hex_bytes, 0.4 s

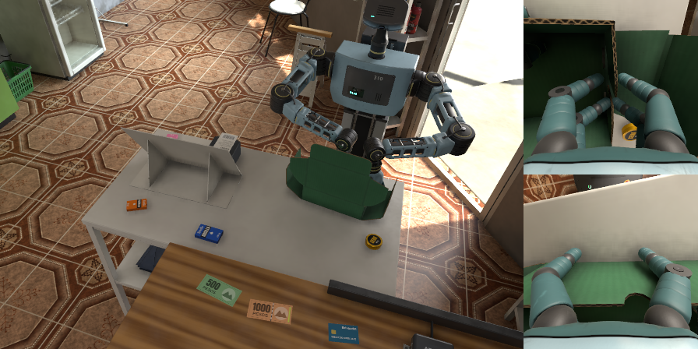R 341 1154 1206, 3 100 7, 90 0 -44, 75, tips 19 -47 132, 19 45 131, -19 49 131, -19 -47 131. L 438 1118 1079, 12 99 -6, 89 -13 -43, 17, tips 19 16 131, 19 -17 130, -19 -6 126, -19 8 127. Base. Camera 2022, 1 68 73, 100 -2 0

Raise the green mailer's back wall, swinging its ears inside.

8007FC7FE8008008008D980083A8028007CD7FC8007C77F88008337F87FE7FB800800800800FFF7F37E97FB8008B07AB800800800800800800800800800
